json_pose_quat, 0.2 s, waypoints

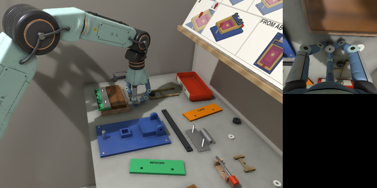R 537 98 14, 1 0 -100, 70 72 0, 20, tips 0 -18 146, 16 9 146, -15 9 146. Base. Camera 145 -558 523, 45 72 -53, 85 -53 0
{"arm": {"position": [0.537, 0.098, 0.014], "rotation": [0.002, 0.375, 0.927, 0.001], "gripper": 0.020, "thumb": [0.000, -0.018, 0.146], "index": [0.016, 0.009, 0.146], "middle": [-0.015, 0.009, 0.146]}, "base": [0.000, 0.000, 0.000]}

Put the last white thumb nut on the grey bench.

{"arm": {"gripper": 0.006, "thumb": [0.000, -0.014, 0.145], "index": [0.011, 0.007, 0.145], "middle": [-0.010, 0.007, 0.144]}}
